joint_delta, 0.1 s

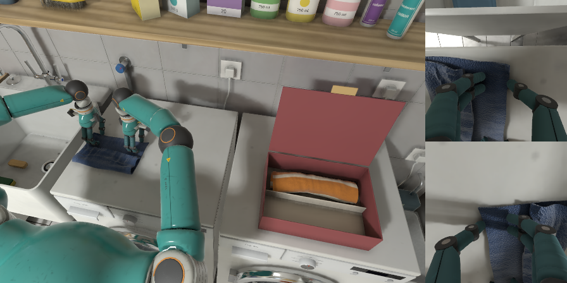R joints 132 16 -96 51 -65 82 63, 562 102 18, -2 0 -100, -100 6 2, 37, tips 0 -27 146, 12 26 146, -12 27 146. L joints 120 73 -92 89 -76 82 37, 565 278 19, -2 1 -100, 100 -6 -2, 37, tips 0 28 145, 12 -27 146, -12 -26 146. Torso joints 372. Base. Camera -37 -333 835, 63 14 -76, 21 -98 0

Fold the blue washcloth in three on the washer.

R497498499498499498498501t500500500i500501500m500500500 L497499499497499497499500t500500500i500500500m500500501 B500500500
